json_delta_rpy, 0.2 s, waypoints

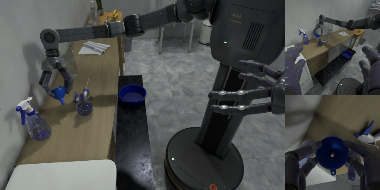R 661 -636 982, 29 25 -93, -96 7 -28, 53, tips 22 -35 176, 22 37 176, -22 37 175, -22 -38 175. L 458 87 1279, -5 -95 -32, -100 3 8, 151, tips 22 88 176, 22 -88 176, -22 -88 176, -22 88 176. Camera 947 183 1616, -57 -50 -66, -66 75 0

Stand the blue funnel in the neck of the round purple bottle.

{"right": {"position": {"x": -4.3, "y": 7.0, "z": 40.5}, "rotation": {"roll": -3.1, "pitch": 0.8, "yaw": 9.0}, "grip": 0.25, "thumb": {"thumb_x": -0.3, "thumb_y": 8.8, "thumb_z": -2.2}, "index": {"index_x": 0.0, "index_y": -13.9, "index_z": -3.0}, "middle": {"middle_x": 0.0, "middle_y": -11.4, "middle_z": -2.3}, "ring": {"ring_x": 0.0, "ring_y": 10.9, "ring_z": -2.1}}, "left": {"position": {"x": -0.2, "y": 0.0, "z": 0.2}}}
